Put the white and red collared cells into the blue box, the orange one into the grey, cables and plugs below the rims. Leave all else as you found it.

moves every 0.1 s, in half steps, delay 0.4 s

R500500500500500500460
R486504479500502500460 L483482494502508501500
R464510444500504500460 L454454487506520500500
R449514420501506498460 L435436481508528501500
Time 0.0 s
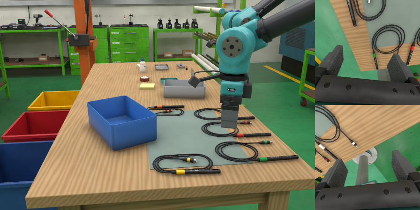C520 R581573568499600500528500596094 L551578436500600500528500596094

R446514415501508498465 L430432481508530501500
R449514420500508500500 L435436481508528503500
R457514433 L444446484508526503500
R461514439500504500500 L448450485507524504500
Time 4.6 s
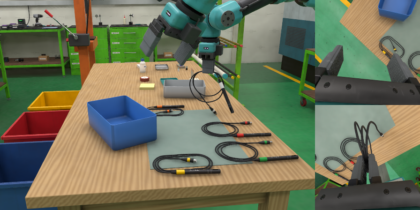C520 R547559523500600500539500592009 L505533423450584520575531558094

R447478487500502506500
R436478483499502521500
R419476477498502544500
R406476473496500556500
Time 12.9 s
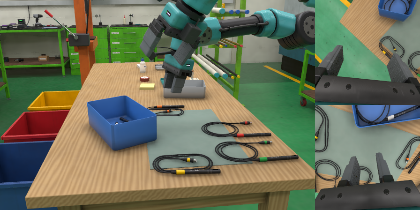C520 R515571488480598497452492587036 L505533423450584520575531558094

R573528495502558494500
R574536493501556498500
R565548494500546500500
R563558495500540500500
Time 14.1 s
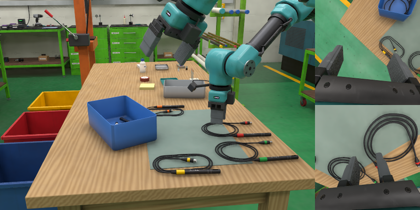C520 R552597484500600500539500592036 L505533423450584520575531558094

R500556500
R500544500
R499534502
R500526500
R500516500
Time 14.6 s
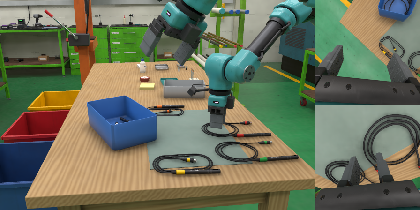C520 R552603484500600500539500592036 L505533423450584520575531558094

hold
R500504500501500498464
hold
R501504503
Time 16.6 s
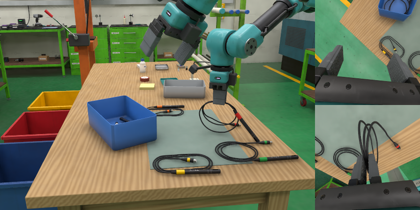C520 R553576486500600500540500592009 L505533423450584520575531558094

R446426516500502500500
R442450515
R445468513499502504500
R446478512500502506500
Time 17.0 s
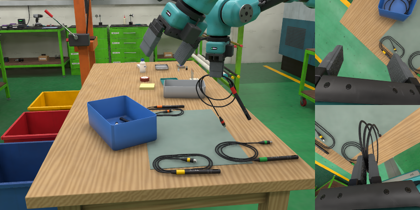C520 R548555489500600500541500591009 L505533423450584520575531558094

R434476514497500522500
R417476517494500542500
R405476521493502554500
R397484519492502556500
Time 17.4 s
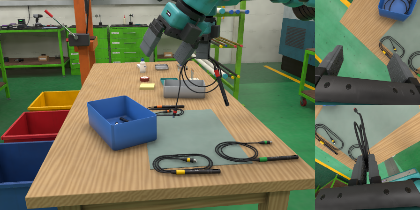C520 R536544493498600499542501591009 L505533423450584520575531558094

R395484518491502558500
R395486518493502561500
R399486519494500561500
R404486517495500559500
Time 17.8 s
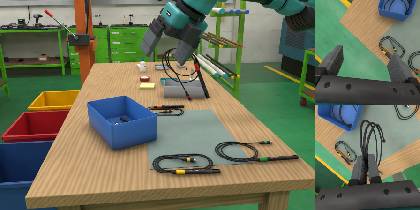C520 R518539497468595496540517590009 L505533423450584520575531558094

R411486515496502558500
R422486514495502553500
R442490510496500545500
R457494509497500535500
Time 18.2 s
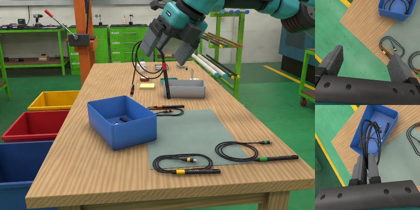C520 R496535501431572493529536589008 L505533423450584520575531558094

R467498504497500528500
R476500503499500523500
R486504498499498515500
R493506496
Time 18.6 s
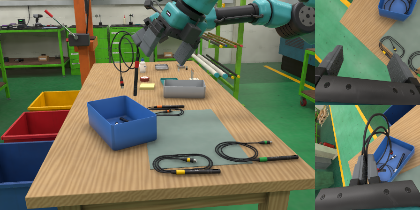C520 R481533505410544493516546587006 L505533423450584520575531558094

hold
R499500497499498502500
R500500500
hold
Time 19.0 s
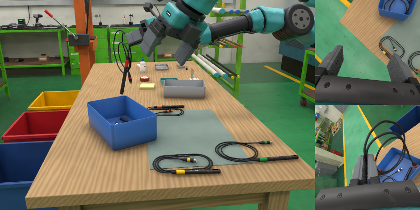C520 R477533505405532494510548587006 L505533423450584520575531558094

hold
hold
hold
hold
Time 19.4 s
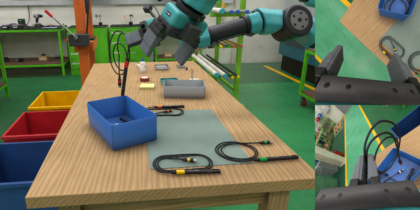C520 R477533505405531493509548587006 L505533423450584520575531558094

hold
hold
hold
hold
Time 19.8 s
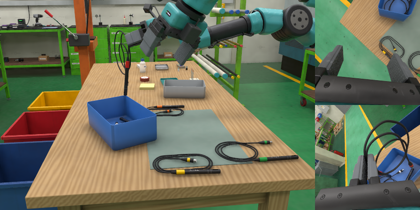C520 R477533505405531493509548587006 L505533423450584520575531558094

hold
hold
hold
hold
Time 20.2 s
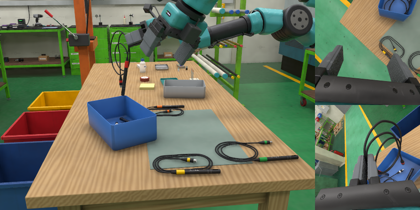C520 R477533505405531493509548587006 L505533423450584520575531558094

hold
hold
hold
hold
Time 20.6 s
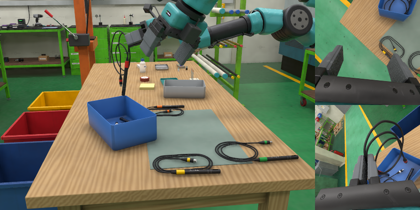C520 R477533505405531493509548587006 L505533423450584520575531558094

hold
hold
hold
hold
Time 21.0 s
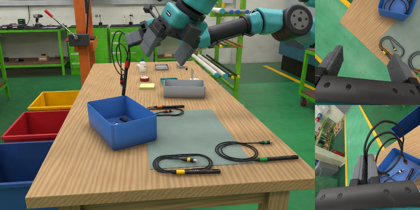C520 R477533505405531493509548587006 L505533423450584520575531558094

hold
R499524502524490497500
R499546504549482493500
R497558508558480492500
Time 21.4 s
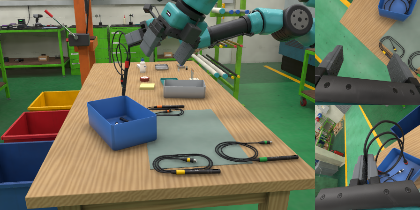C520 R477533505405531493509548587006 L505533423450584520575531558094

R499558510561476493500
R496560520565474494500
R495558528564474496500
R493558542566474497500
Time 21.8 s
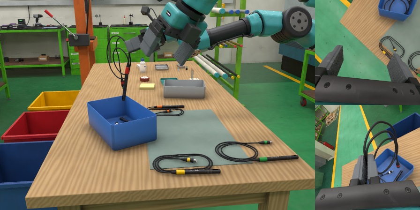C520 R476539505407536492502526597006 L505533423450584520575531558094

R492558550566476499500
R496560526552478496500
R504560493537480491500
R511550459521486488500
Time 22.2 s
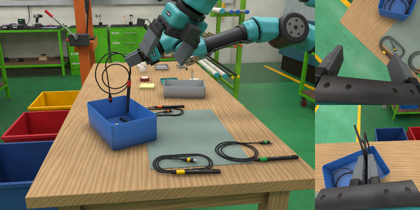C520 R475554512410543495481471594006 L505533423450584520575531558094

R514542444508492488500
R517538436502492488500
R519538437502492488500
R521540437508488488500
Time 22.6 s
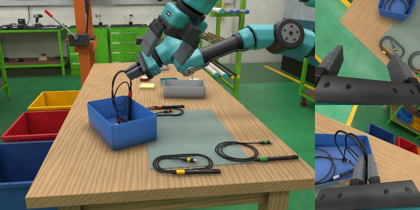C520 R476566512413550496466447578006 L505533423450584520575531558094

R520540439518480489500
R519538449531470489500
R517538461541462490500
R517536468547456492500
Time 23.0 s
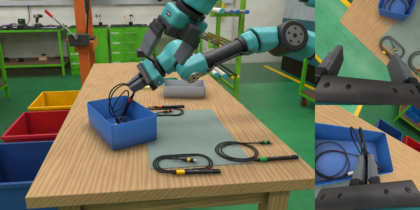C520 R479575498418557492456447573006 L505533423450584520575531558094

R516534476546454494500
R511522487533466496500
R504510495513486498500
hold
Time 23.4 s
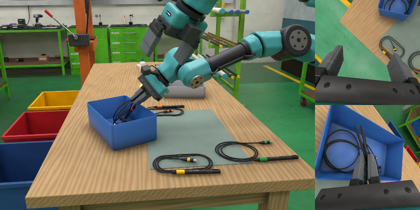C520 R482582489424564489439436546006 L505533423450584520575531558094

hold
hold
hold
hold
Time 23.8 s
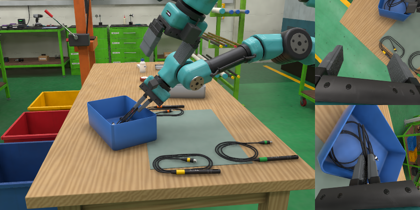C520 R484586486428568488431430519006 L505533423450584520575531558094

hold
hold
hold
hold
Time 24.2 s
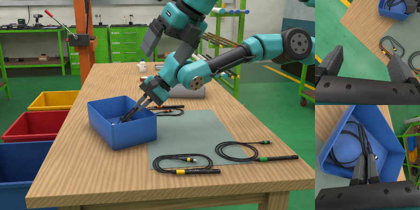C520 R484586486428568488431430520006 L505533423450584520575531558094

hold
R500498500500500500518
R504490501499502497540
R523466514493512483540
R543444529487522468500
R551438542484532465500
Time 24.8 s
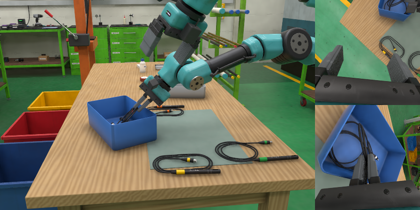C520 R484586487428568488431430520006 L505533423450584520575531558094

R551448555482538465500
R548464571482544465500
R545484580482548465500
R541498585483548467500
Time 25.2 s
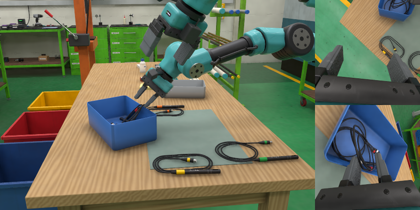C520 R489579490435576490425440530037 L505533423450584520575531558094

R538506590486550472500
R535514592487550475500
R533518591489550475500
R532520588490550478500
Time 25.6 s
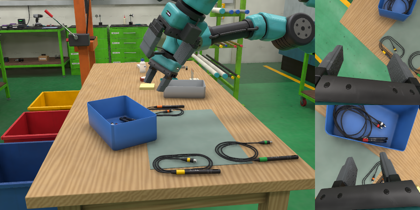C520 R501571506457590496430469564050 L505533423450584520575531558094

R532524588492548480500
R532528588494546481500
R529536583494544481500
R527546576496538482500
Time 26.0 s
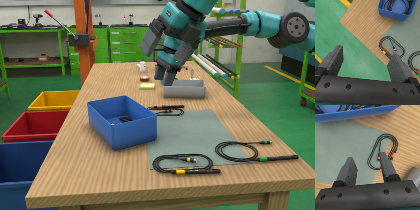C520 R508574526474597500455488588050 L505533423450584520575531558094

R525560565497528482500
R520574549497516484500
R515580532498506487500
R508550515
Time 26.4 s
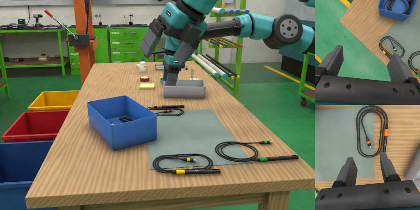C520 R515581545488599501487497599050 L505533423450584520575531558094

R503518505
R499500502500500500500
R500500500
R500504500
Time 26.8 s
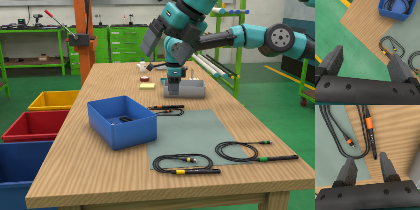C520 R519597554499600500497500600050 L505533423450584520575531558094

R497524501
R496548505501500498500
R496552505
R497544501
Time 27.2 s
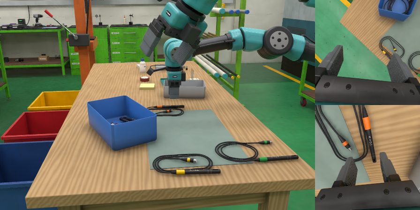C520 R519597554499600500497500600050 L505533423450584520575531558094

R500534500
R500528500
R500514500
hold
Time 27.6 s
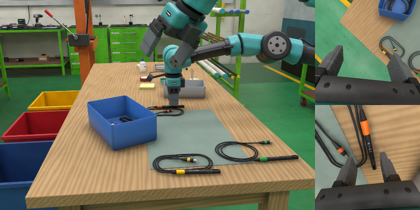C520 R519606555500600500497500600050 L505533423450584520575531558094

hold
R500502500500500500466
hold
hold
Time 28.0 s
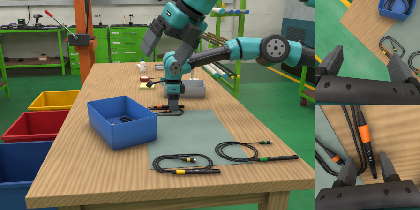C520 R518611555500600500497500600049 L505533423450584520575531558094

hold
hold
hold
hold
hold
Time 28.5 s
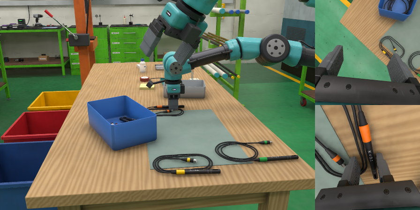C520 R518611555500600500497500600027 L505533423450584520575531558094

hold
R515500501
R534500501
R552500500
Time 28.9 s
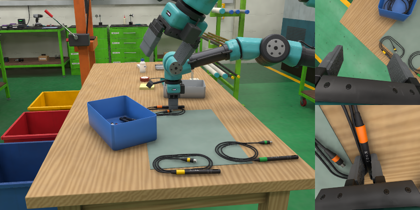C520 R518611555500600500497500600018 L505533423450584520575531558094

R566498499
R572500499
R580500499
R582500500
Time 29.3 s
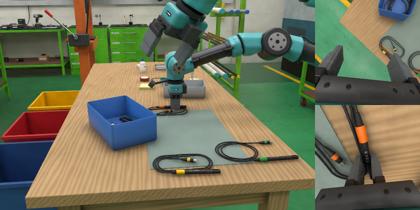C520 R522611555500600500497500600017 L505533423450584520575531558094

R585498498
R570500498
R558500498501500498519
R536500499
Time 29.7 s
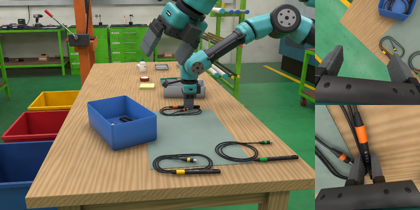C520 R540611555499600500497500600017 L505533423450584520575531558094

R516500501
hold
hold
R498478499
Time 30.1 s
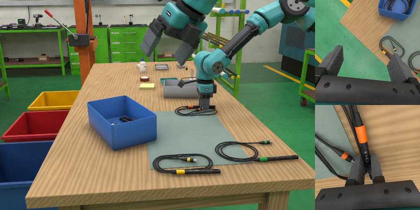C520 R554611554500600501497499600021 L505533423450584520575531558094

R496442499
R491434497500492500500
R482450496498482499500
R474472496498474499500
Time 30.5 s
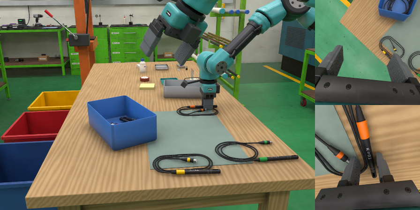C520 R555611554500600500497500600036 L505533423450584520575531558094

R468486494500468500500
R463494492500464500500
R461498491500464500500
R463500492500466500500
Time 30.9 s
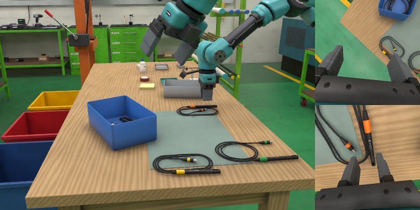C520 R552599554500600500488500599036 L505533423450584520575531558094

R465502493500466500500
R465500493499466502500
R465500493499466502500
R465500493500466500500
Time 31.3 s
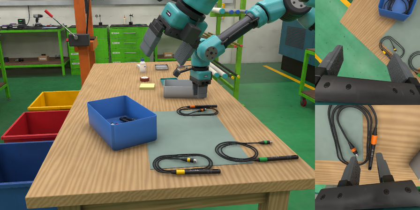C520 R544597552500600500462500593036 L505533423450584520575531558094

R463502492500466500500
R463500492500466500500
R465500493500466500500
R463500492500466500500
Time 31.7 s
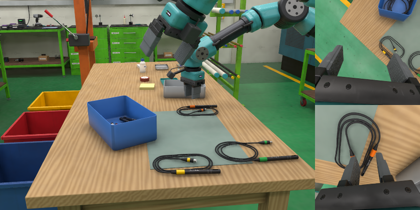C520 R536597551500600500439500579036 L505533423450584520575531558094

R462502494500468500500
R472502495500476500500
R490500499499490502500
hold
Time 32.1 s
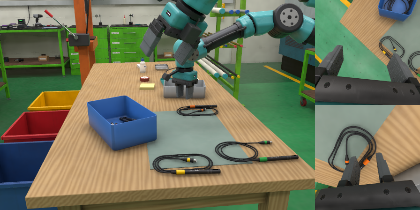C520 R528597549500600500420500561036 L505533423450584520575531558094

R500500500500500500500
R500502500
hold
hold
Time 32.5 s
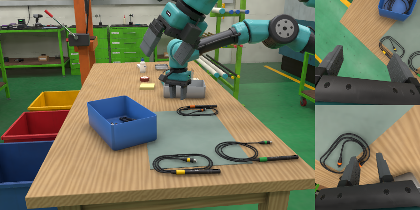C520 R523597548500600500413500549036 L505533423450584520575531558094

R504526499
R509550497
R509554497
R507542498
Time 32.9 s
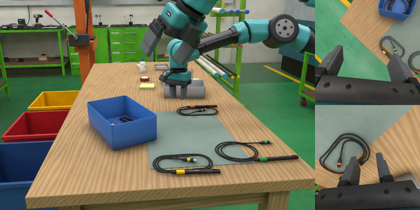C520 R523597548500600500413500549036 L505533423450584520575531558094

R503536499
R500530500
R500516500
hold
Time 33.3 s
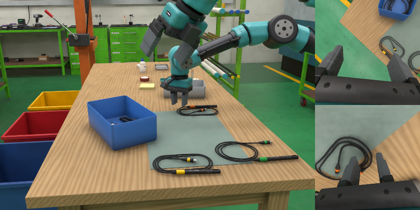C520 R525607548500600500413500549036 L505533423450584520575531558094

R500506500500500500464
hold
R502506501501500498500
R502506501
